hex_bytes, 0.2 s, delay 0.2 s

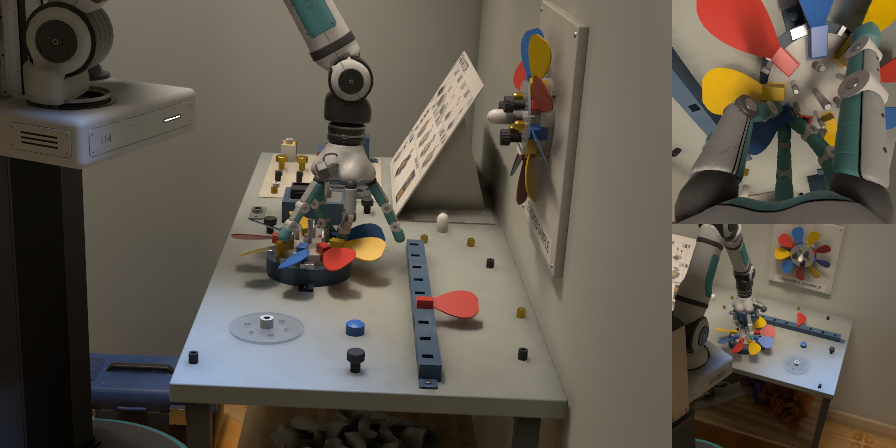R 22 550 1647, -4 100 -7, -27 6 96, 16, tips 0 -17 146, 100 -32 140, 8 13 146, -9 13 146, -95 -31 143. Camera 614, 1 31 95, 100 -3 0

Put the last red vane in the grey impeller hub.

80D7F5755800800800D3580080080083D7E57D08008008008008008007A67DC7BD
